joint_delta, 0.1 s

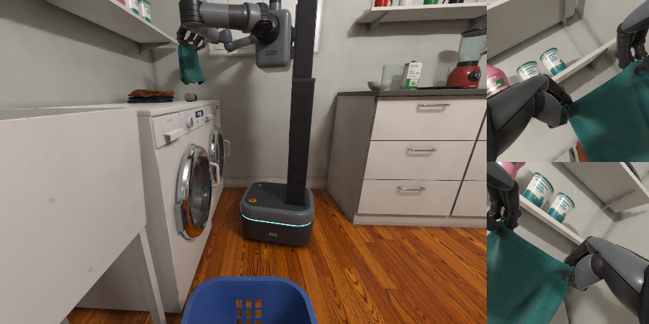R joints 112 96 -115 136 7 -45 111, 598 -167 1190, 66 14 -74, 74 3 67, 2, tips 16 42 122, 25 59 125, 6 61 126, -13 53 121. L joints 75 55 -66 126 11 -79 90, 598 -5 1193, 66 -14 -74, -74 5 -67, 0, tips 16 -44 121, 25 -59 125, 6 -59 125, -13 -52 121. Torso joints 642. Base. Camera -100 1242 884, 25 -92 -31, -97 -26 -2

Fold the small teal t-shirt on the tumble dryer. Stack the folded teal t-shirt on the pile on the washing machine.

R502509500508501500496498t505529484i498478490m500486494r500500500 L502498500505499493501500t505473485i498523490m500513494r500500500 B544502552
